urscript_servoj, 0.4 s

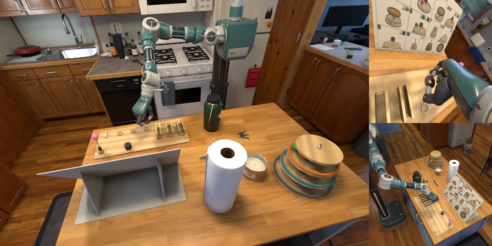R joints 14 103 -45 95 61 -34 67, 424 -609 123, 1 0 -100, 74 -67 1, 18, tips 17 23 107, 17 69 108, 6 45 64, -10 41 58, -22 41 52. Torso joints 816. Base. Camera 1121 -534 667, -76 14 -64, 21 98 -4
servoj([0.2388, 1.7957, -0.7785, 1.6536, 1.0648, -0.6021, 1.1619])
rq_move(206)
set_thumb([0.017, 0.023, 0.107])
set_index([0.017, 0.069, 0.108])
set_middle([0.006, 0.045, 0.064])
set_ring([-0.010, 0.041, 0.058])
set_little([-0.022, 0.041, 0.052])
set_torso([0.816])
set_base([0.000, 0.000, 0.0000])

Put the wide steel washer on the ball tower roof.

servoj([0.2927, 1.8716, -0.5858, 1.7956, 1.1299, -0.9994, 1.3526])
rq_move(246)
set_thumb([0.017, 0.027, 0.106])
set_index([0.017, 0.063, 0.107])
set_little([-0.021, 0.041, 0.052])
set_base([0.000, 0.000, -0.0002])
